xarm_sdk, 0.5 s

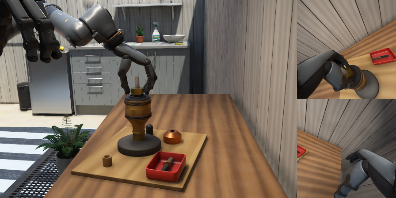R 505 10 352, 0 0 -100, 100 0 0, 96, tips 17 -13 122, 29 106 123, 6 107 125, -18 107 121. L 463 439 196, 0 -1 -100, -84 -55 1, 38, tips 17 -19 123, 26 -74 125, 6 -74 124, -15 -75 121. Base. Camera 914 -341 398, -45 85 -25, 89 46 -2
right.set_servo_cartesian([505.1, 10.1, 351.7, 180.0, 0.0, 90.0])
right.set_gripper_position(850)
right.move_thumb(16.8, -12.7, 121.9)
right.move_index(29.1, 106.0, 123.5)
right.move_middle(5.6, 107.0, 124.6)
right.move_ring(-18.0, 106.8, 121.1)
left.set_servo_cartesian([463.2, 438.5, 195.8, 179.6, -0.3, -56.7])
left.set_gripper_position(339)
left.move_thumb(16.5, -19.0, 123.1)
left.move_index(26.0, -73.8, 124.7)
left.move_middle(5.6, -73.7, 124.1)
left.move_ring(-15.1, -74.9, 121.4)
base.move(0.0, 0.0, 0.0)

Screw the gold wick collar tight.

right.set_servo_cartesian([505.5, 10.2, 351.6, 179.9, 0.0, 90.0])
left.set_servo_cartesian([463.9, 439.9, 194.8, 179.5, 0.0, 4.2])
left.set_gripper_position(338)
left.move_thumb(16.6, -18.8, 123.1)
left.move_index(25.6, -73.9, 124.6)
left.move_middle(5.6, -73.0, 124.0)
left.move_ring(-15.4, -74.9, 121.4)
